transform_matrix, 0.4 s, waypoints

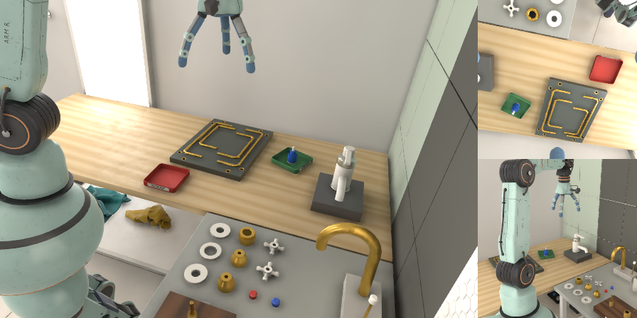R 295 -306 490, 0 0 -100, 0 100 0, 142, tips 0 -82 147, 71 41 147, -71 41 147. Base. Camera -255 -778 696, 68 50 -54, 62 -79 4
matrix: -1.000 0.000 0.000 0.295 0.000 1.000 0.001 -0.306 0.000 0.001 -1.000 0.490; gripper: 0.142; thumb: 0.000 -0.082 0.147; index: 0.071 0.041 0.147; middle: -0.071 0.041 0.147
base: 0.000 0.000 0.000

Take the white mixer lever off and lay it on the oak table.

matrix: -1.000 0.000 0.002 0.294 0.000 1.000 0.000 -0.303 -0.002 0.000 -1.000 0.491
base: 0.069 -0.045 0.217
